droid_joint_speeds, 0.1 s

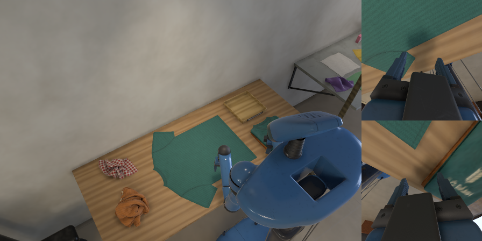R joints 22 -2 117 0 -115 -67, 384 -340 929, 0 0 -100, 71 -71 0, 72. L joints -27 6 109 0 -115 -11, 416 46 936, 1 0 -100, -61 -79 0, 72. Torso joints 752. Base. Camera -378 795 2741, 56 -32 -77, -53 -85 -3

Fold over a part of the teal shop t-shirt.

[0.00, -0.02, -0.03, 0.00, 0.05, 0.00, 0.23, 0.00, -0.01, -0.05, 0.00, 0.06, 0.00, 0.23, -0.083, 0.000, 0.000, 0.00]
